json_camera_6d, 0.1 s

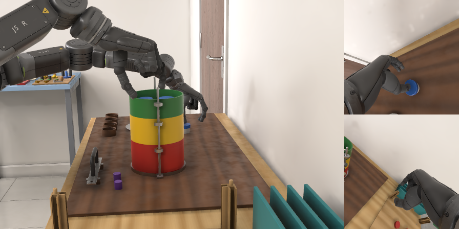R -50 -54 883, 26 92 29, 93 -33 19, 28, tips 15 17 124, 15 77 126, 7 44 74, -10 40 66, -22 39 59. L 74 15 1612, 1 97 24, -94 9 -33, 49, tips 18 -16 125, 24 -79 125, 6 -80 125, -10 -40 66, -22 -39 60. Base. Camera 456, -2 -97 -24
{"right": {"position": [-0.050, -0.054, 0.883], "rotation": [-0.267, -0.222, 0.938, 0.927, -0.326, 0.187], "gripper": 0.028, "thumb": [0.015, 0.017, 0.124], "index": [0.015, 0.077, 0.126], "middle": [0.007, 0.044, 0.074], "ring": [-0.010, 0.040, 0.066], "little": [-0.022, 0.039, 0.059]}, "left": {"position": [0.074, 0.015, 1.612], "rotation": [0.342, 0.223, -0.913, -0.940, 0.089, -0.330], "gripper": 0.049, "thumb": [0.018, -0.016, 0.125], "index": [0.024, -0.079, 0.125], "middle": [0.006, -0.080, 0.125], "ring": [-0.010, -0.040, 0.066], "little": [-0.022, -0.039, 0.060]}, "base": [0.000, 0.000, 0.000]}

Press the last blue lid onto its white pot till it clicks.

{"right": {"position": [-0.052, -0.055, 0.882], "rotation": [-0.267, -0.223, 0.937, 0.926, -0.328, 0.186], "gripper": 0.028, "thumb": [0.015, 0.017, 0.124], "index": [0.015, 0.077, 0.126], "middle": [0.007, 0.044, 0.074], "ring": [-0.010, 0.040, 0.066], "little": [-0.021, 0.039, 0.059]}, "left": {"position": [0.058, 0.014, 1.604], "rotation": [0.343, 0.224, -0.912, -0.939, 0.101, -0.329], "gripper": 0.049, "thumb": [0.016, -0.015, 0.124], "index": [0.024, -0.078, 0.125], "middle": [0.006, -0.080, 0.125], "ring": [-0.010, -0.040, 0.066], "little": [-0.021, -0.039, 0.060]}, "base": [0.000, 0.000, 0.000]}
